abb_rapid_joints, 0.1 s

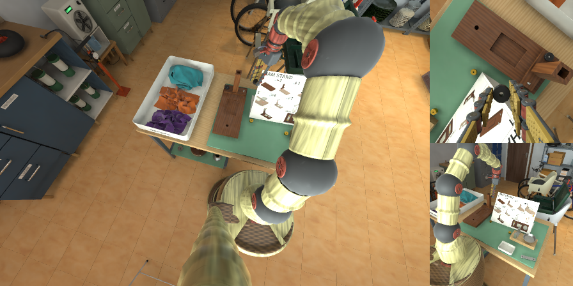R joints 1 20 21 75 8 67 56, 660 25 1066, -7 12 -99, 87 50 0, 29. Torso joints 213. Base. Camera 34 197 1678, 36 3 -93, 9 -100 0
MoveAbsJ [0.9,20.1,21.4,75.4,7.6,67.1,56.0], vmax, fine, tool0;
g_MoveTo 29.3;
Set_torso [213.2];
Set_base [0.0,0.0,0.0];

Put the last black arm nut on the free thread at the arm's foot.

MoveAbsJ [-0.3,26.3,17.4,67.0,7.6,72.8,57.9], vmax, fine, tool0;
g_MoveTo 0.0;
